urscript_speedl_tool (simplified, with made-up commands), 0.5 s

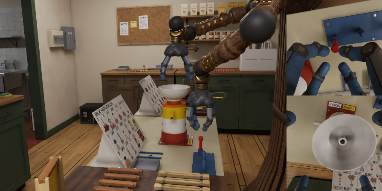R 178 189 1536, -1 100 0, -73 -1 -68, 190, tips 0 -105 179, 104 0 179, 0 105 179, -105 0 179. L 268 406 1279, 0 100 0, 41 0 -91, 33, tips 0 26 179, 27 0 179, 0 -27 179, -26 0 178. Base. Camera 1337, -1 19 98, 100 3 0

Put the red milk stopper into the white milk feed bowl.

right: speedl(in_tool([-0.051, -0.223, 0.027, 0.00, 0.01, -0.46]), a=5)
right: rq_move(8)
right: set_thumb([0.000, 0.000, 0.000])
right: set_index([0.000, 0.000, 0.000])
right: set_middle([0.000, 0.000, 0.000])
right: set_ring([0.000, 0.000, 0.000])
left: speedl(in_tool([0.007, -0.007, 0.000, 0.00, 0.00, 0.00]), a=5)
left: rq_move(211)
left: set_thumb([0.000, 0.000, 0.000])
left: set_index([0.000, 0.000, 0.000])
left: set_middle([0.000, 0.000, 0.000])
left: set_ring([0.000, 0.000, 0.000])
set_base([0.000, 0.000, 0.000])
